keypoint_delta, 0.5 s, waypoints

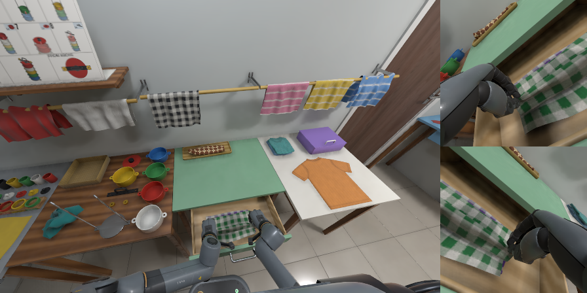R 174 861 284, -2 100 8, -18 -8 98, 0, tips 17 44 121, 24 55 123, 6 53 122, -14 43 56. L -42 865 244, -1 100 8, 18 8 -98, 0, tips 17 -43 122, 24 -55 124, 6 -53 123, -14 -43 56. Base. Head -6 45. Camera 1601, 0 70 71, 100 0 0

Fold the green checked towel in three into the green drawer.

R502508491501500496501500497t502518492i499491496m500492496r500500500 L501507492502499495502500495t503481491i499512495m500507497r500500500
